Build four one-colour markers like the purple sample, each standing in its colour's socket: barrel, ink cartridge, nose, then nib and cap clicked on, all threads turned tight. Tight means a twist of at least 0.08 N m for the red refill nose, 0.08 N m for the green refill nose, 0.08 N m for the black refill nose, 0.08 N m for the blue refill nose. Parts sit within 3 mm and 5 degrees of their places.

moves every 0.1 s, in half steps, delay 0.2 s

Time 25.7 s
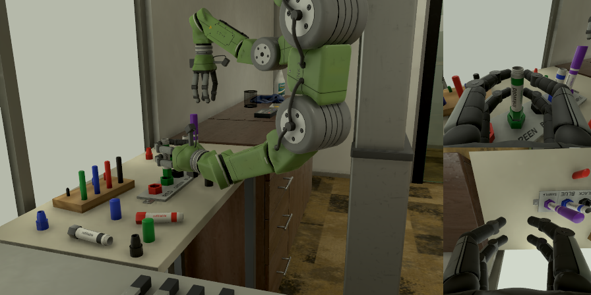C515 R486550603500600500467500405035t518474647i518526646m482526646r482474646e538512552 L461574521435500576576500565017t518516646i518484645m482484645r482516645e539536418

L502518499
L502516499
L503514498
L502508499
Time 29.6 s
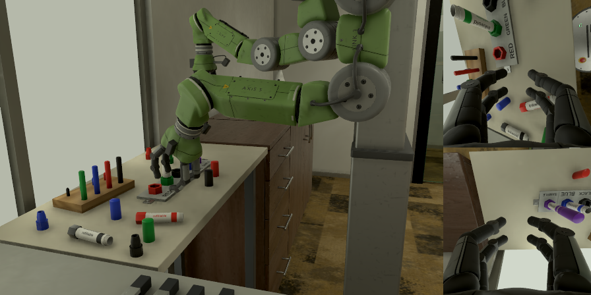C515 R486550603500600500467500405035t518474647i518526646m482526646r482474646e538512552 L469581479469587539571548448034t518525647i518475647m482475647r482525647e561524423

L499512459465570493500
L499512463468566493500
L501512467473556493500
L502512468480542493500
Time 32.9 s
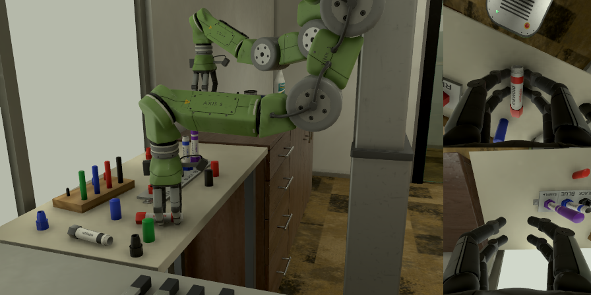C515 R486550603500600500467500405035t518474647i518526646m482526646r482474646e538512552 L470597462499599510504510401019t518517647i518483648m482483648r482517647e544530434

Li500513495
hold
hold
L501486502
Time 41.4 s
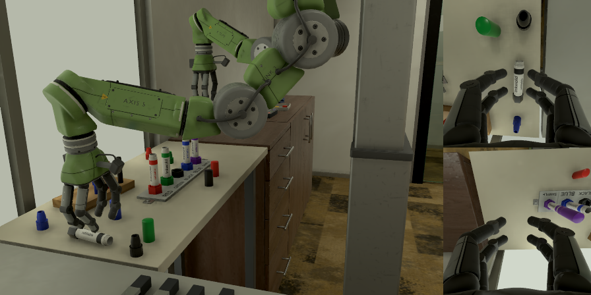C515 R486550603500600500467500405035t518474647i518526646m482526646r482474646e538511552 L436587439505599510455511411034t518525647i518475647m482475647r482525646e510533438

hold
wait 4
L501500502
hold
hold
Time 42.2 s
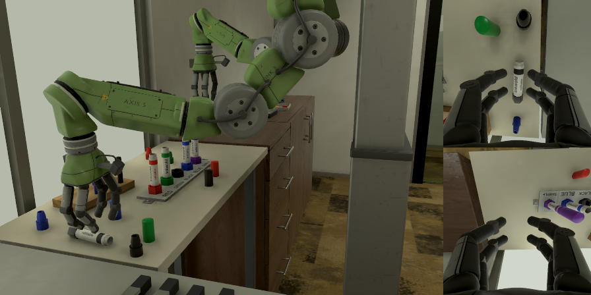C515 R486550603500600500467500405035t518474647i518526646m482526646r482474646e538511552 L436587439505599510456511411034t518525647i518475647m482475647r482525646e510533438

hold
L502516499
L502532499
L502536499
L502534499
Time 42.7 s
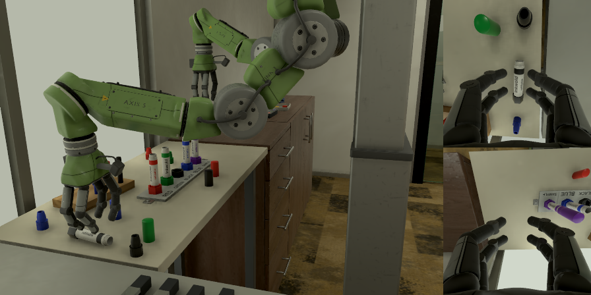C515 R486550603500600500467500405035t518474647i518526646m482526646r482474646e538511552 L436589439505599510456511411034t518525647i518475647m482475647r482525646e510534438

L502524499
L502512499
L502504499
hold
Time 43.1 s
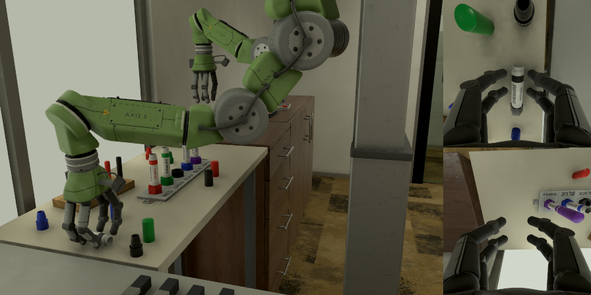C515 R486550603500600500467500405035t518474647i518526646m482526646r482474646e538511552 L436596439505599510456511411034t518525647i518475647m482475647r482525646e510536438

hold
Lt500494500i500505500m500506500r500495500
Lt500489500i500511500m500511500r500490500
Lt500488500i500512500m500512500r500489500
Lt500495500i500505500m500506500r500494500
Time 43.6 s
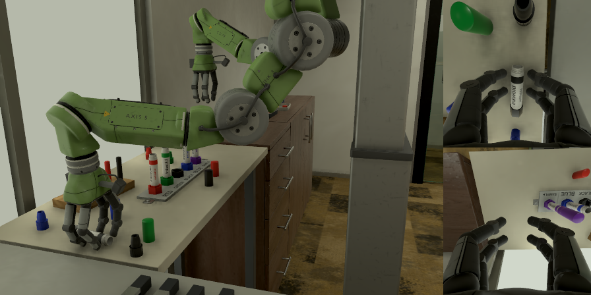C515 R486550603500600500467500405035t518474647i518526646m482526646r482474646e538511552 L436597439505599509456511411032t518524647i518476647m482476647r482524646e510536438

Lt500498499i500503499m500503499r500499500
Lt500494497i500509496m500509496r500493497
Lt500490496i500515494m500515494r500488495
Lt500489495i500516493m500516493r500485494
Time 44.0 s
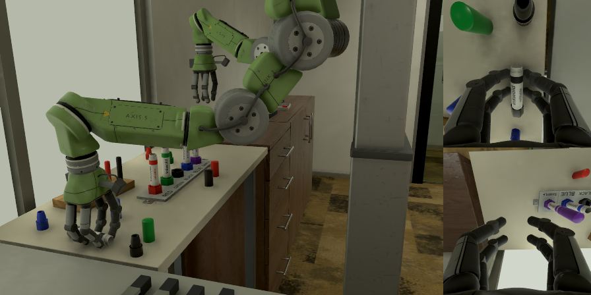C515 R486550603500600500467500405035t518474647i518526646m482526646r482474646e538511552 L436597439505599510456511411019t518516647i518482648m482483648r482518647e510536438

hold
Li500515494m500515494
hold
hold
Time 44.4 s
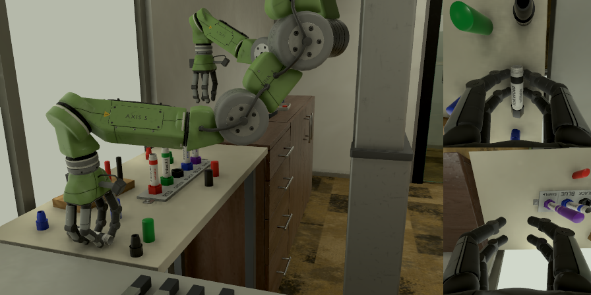C515 R486550603500600500467500405035t518474647i518526646m482526646r482474646e538511552 L436597439505599510456511411016t518515646i518483646m482484646r482517646e510536438

L502484499
L504466502498502501500
L509448515492506502500
L518440534485514502500
L526444552474532506500
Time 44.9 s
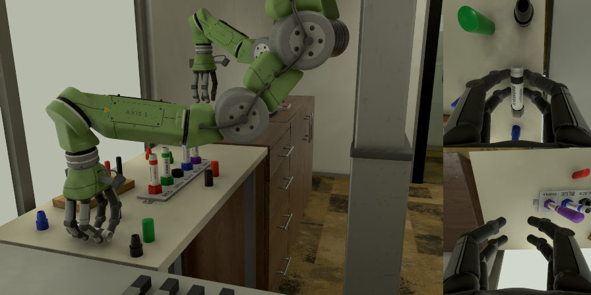C515 R486550603500600500467500405035t518474647i518526646m482526646r482474646e538511552 L436593439504599509455510411016t518515646i518483646m482484647r482517646e511535438

L532458562464548510500
L533470564463558515500
L530478559465564519500
L531484556467566519500
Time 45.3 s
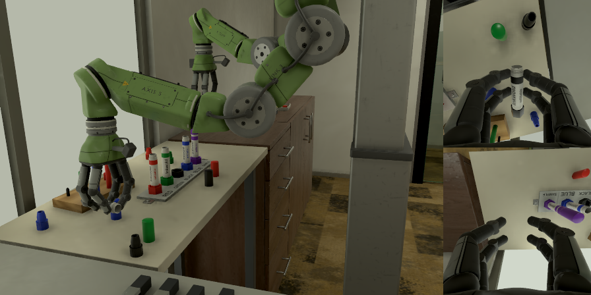C515 R486550603500600500467500406035t518474647i518526646m482526646r482474646e538511552 L441582449499599489436491424016t518515646i518483646m482484647r482517646e516533441

L533488555469566523500
L533490552473566525500
L533492552474566527500
L532492551476566530500
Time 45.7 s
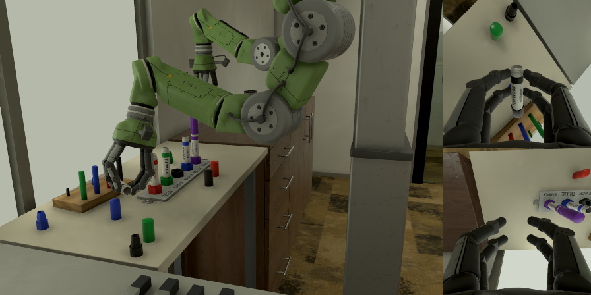C515 R486550603500600500467500405035t518474647i518526646m482526646r482474646e538511552 L447578462472591470412463469016t518515646i518483646m482484647r482517646e527537438

L531494549479566531500
L530494550480566533500
L530496550481566535500
L530496550481564535500
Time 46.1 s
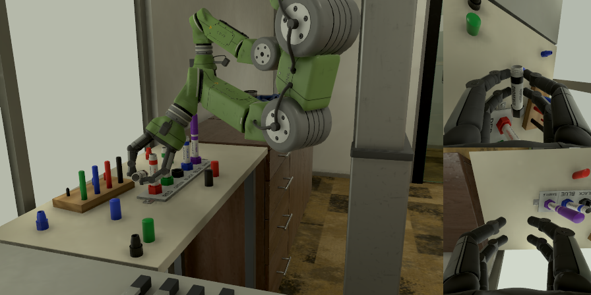C515 R486550603500600500467500405035t518474647i518526646m482526646r482474646e538511552 L453576474439576477421443522016t518515646i518483646m482484647r482517646e535538425

L530498550482564536500
L531498552482564541500
L533498555482562543500
L532498558480560545500
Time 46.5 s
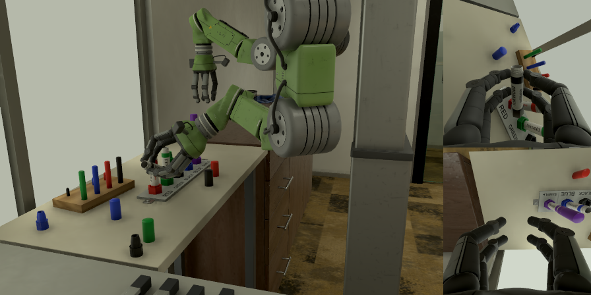C515 R486550603500600500467500405035t518474647i518526646m482526646r482474646e538511552 L459574486416554503459433562016t518515646i518483646m482484647r482517646e534536411

L531498560479556547500
L532500569474548550500
L533500576469540553500
L531498579464534556500
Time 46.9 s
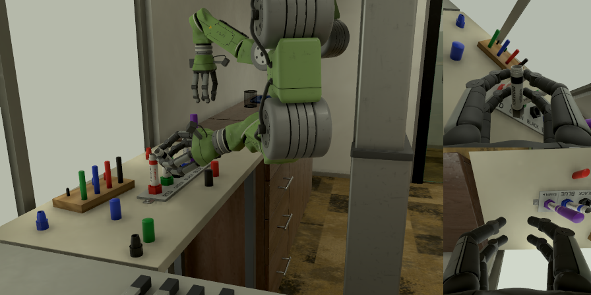C515 R486550603500600500467500405035t518474647i518526646m482526646r482474646e538511552 L465572500411527536514441579016t518515646i518483646m482484647r482517646e529535403

L528498583460530554500
L522498580464530545500
L511500577471530533500
L491506563483522519500
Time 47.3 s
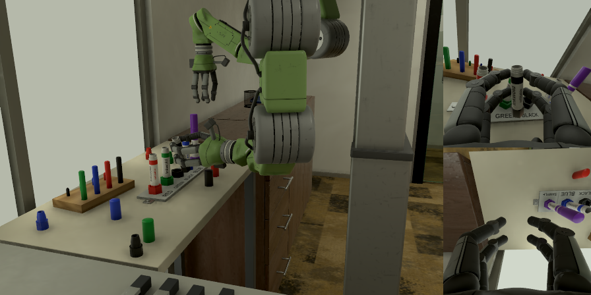C515 R486550603500600500467500405035t518474647i518526646m482526646r482474646e538511552 L473571518417504556554479581016t518515646i518483646m482484647r482517646e526540412

L475510548494510506500
L468512536498502501500
L471510526
L480506514
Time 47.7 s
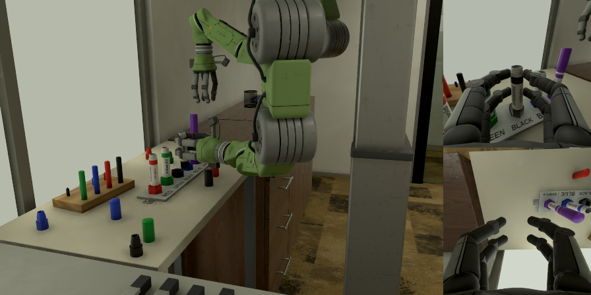C515 R486550603500600500467500405035t518474647i518526646m482526646r482474646e538511552 L472573533427500568568500573016t518515646i518483646m482484647r482517646e528542420

L491502505
hold
hold
L501498497
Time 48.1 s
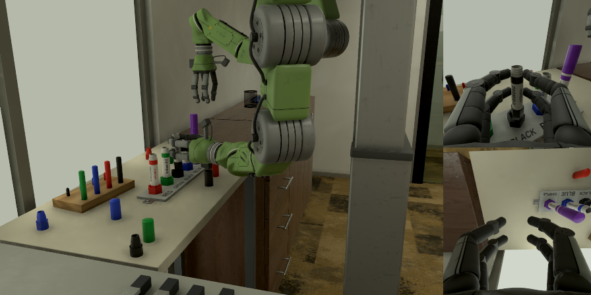C515 R486550603500600500467500405035t518474647i518526646m482526646r482474646e538511552 L468574538427500568568501573016t518515646i518483646m482484647r482517646e528543426

hold
hold
L500506500498500501500
L497512499496500505500
L497514499
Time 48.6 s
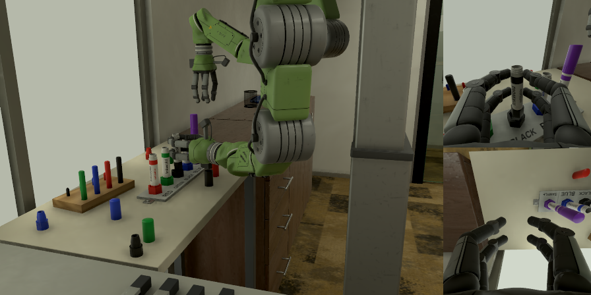C515 R486550603500600500467500405035t518474647i518526646m482526646r482474646e538511552 L467575538427500568568501573016t518515646i518483646m482484647r482517646e528543426

L502514499
L502516496
L501516497
L502514499
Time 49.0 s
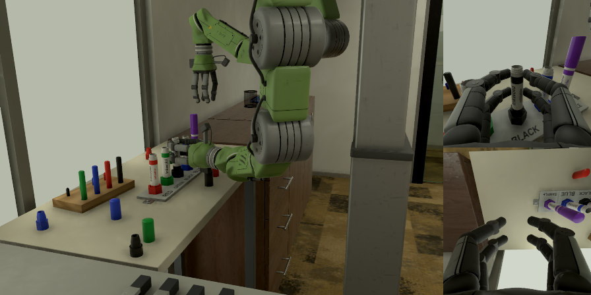C515 R486550603500600500467500405035t518474647i518526646m482526646r482474646e538511552 L467578538427500568568503573016t518515646i518483646m482484647r482517646e528544427

L502508499
L501504497
hold
hold
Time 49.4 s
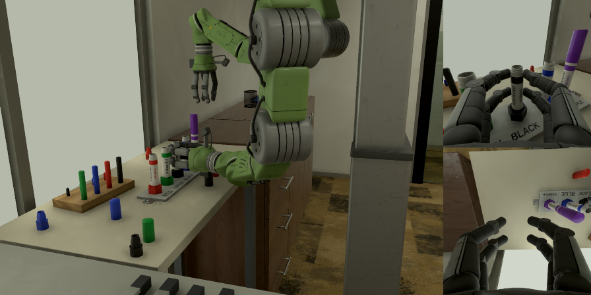C515 R486550603500600500467500405035t518474647i518526646m482526646r482474646e538511552 L467580538427500568568503573016t519515646i518483646m482484646r482517646e528544429

Lt500493498i500511496m500511496r500489496
Lt500497499i500504499m500504499r500496499
Lt500501500i500499500m500499500r500501500
Lt500501500i500499500m500499500r500501500
Lt500502500i500498500m500498500r500502500
Lt500502500i500498500m500498500r500502500
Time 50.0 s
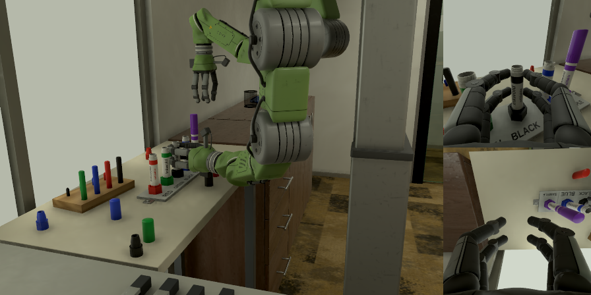C515 R486550603500600500467500405035t518474647i518526646m482526646r482474646e538511552 L467580538427500568568503573020t519517647i518482647m482483647r482518646e528544429

Lt500505500i500495500m500494500r500505500
Li500496500
L502498499r500503500
Lt500502500
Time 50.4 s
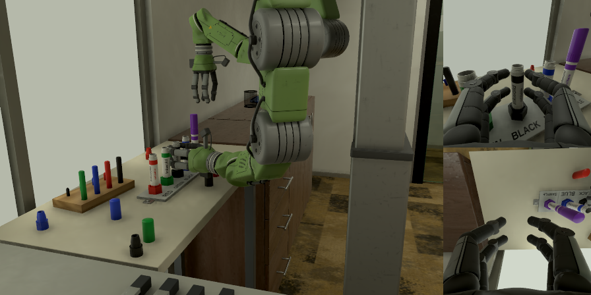C515 R486550603500600500467500405035t518474647i518526646m482526646r482474646e538511552 L467581538427500568568503573027t519521647i518478647m482479647r482522646e528545429

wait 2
L502498496
L510490489
L521480481
L530472473
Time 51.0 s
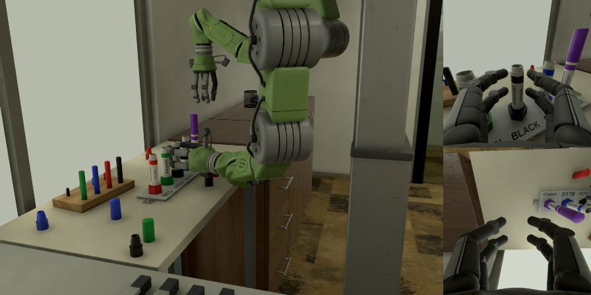C515 R486550603500600500467500405035t518474647i518526646m482526646r482474646e538511552 L467581538427500568568503573031t519524647i518477647m482476647r482524647e528544428

L533462469502498499500
L526444469507488496500
L513430471511478491500
L495428468517472481500
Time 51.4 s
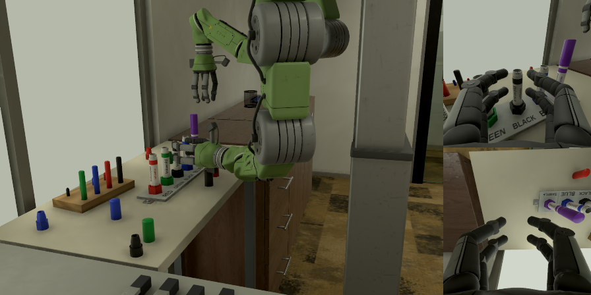C515 R486550603500600500467500405035t518474647i518526646m482526646r482474646e538511552 L473575533427501568568503573031t519524647i518477647m482476647r482524647e528542421

L476436460518470471500
L457458456514466464500
L443480455507458461500
L435492457501448458500e509508550
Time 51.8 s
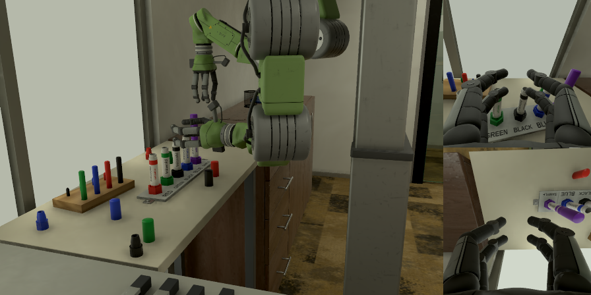C515 R486550603500600500467500405035t518474647i518526646m482526646r482474646e538511552 L471561525416506553552486584031t519524647i518477647m482476647r482524647e526539416

L434498460497440455500e503512580
L434500463495438452500e495506601
L432500464494438447500e481498613
L430500460495440445500
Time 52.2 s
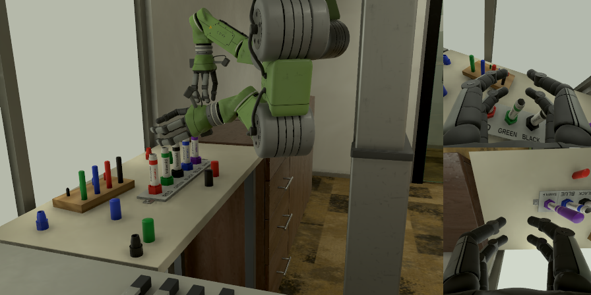C515 R486550603500600500467500405035t518474647i518526646m482526646r482474646e538512552 L458559514408533521512473596031t519524647i518477647m482476647r482524647e527540426

L429500459497444441500
L424500454503448438500
L419500450508452435500
L412500445517460434500
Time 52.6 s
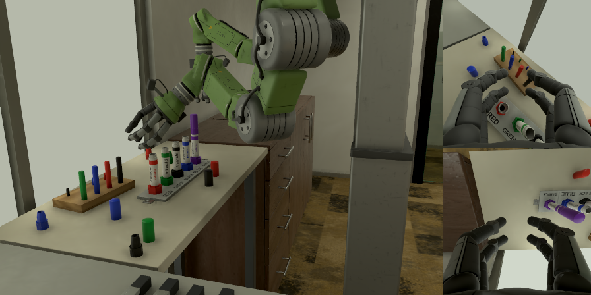C515 R486550603500600500467500405035t518474647i518526646m482526646r482474646e538512552 L443561505429568482461483590031t519524647i518477647m482476647r482524647e520538449

L406502440527470435500
L408510436533488443500
L414518437539502456500
L438528451531506474500
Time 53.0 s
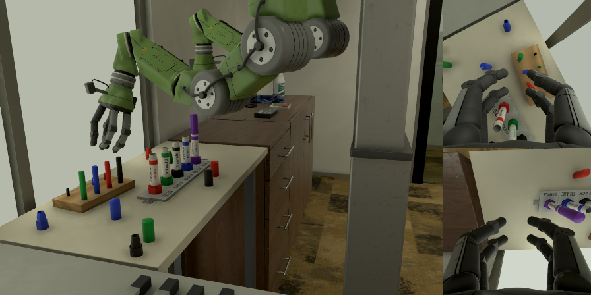C515 R486550603500600500467500405035t518474647i518526646m482526646r482474646e538511552 L425563494477595477432501573031t519524647i518477647m482476647r482524647e497526462

L464532470519506489500
L487528489508506498500
L499520498503504501500
L503510501
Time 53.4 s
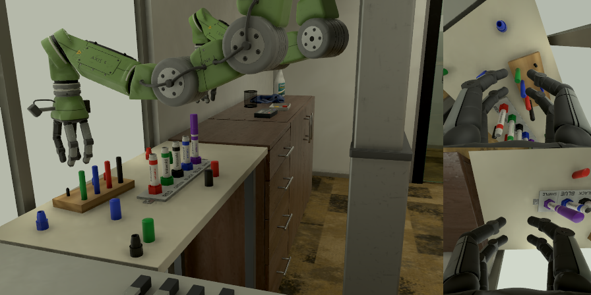C515 R486550603500600500467500405035t518474647i518526646m482526646r482474646e538511551 L411569484500600499434501575031t519524647i518477647m482476647r482524647e481521457

hold
hold
hold
hold
